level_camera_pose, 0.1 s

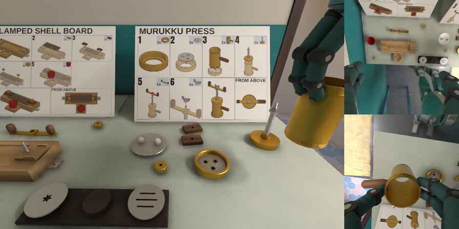R 228 75 222, 0 100 0, -98 0 -18, 49, tips 0 -33 145, 12 33 146, -12 34 146. L -367 -165 265, 0 100 0, 100 0 -2, 126, tips 0 75 145, 12 -74 147, -12 -74 147. Base. Head 1 29. Camera 265, 0 48 88, 100 0 0
R557519306500600500402500482049t500500500i500500500m500500500 L408459316500600500600500498126t500500500i500500500m500500500 B500500500 E500500

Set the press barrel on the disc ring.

R554510306500600500406500465035t500534487i500473492m500472492
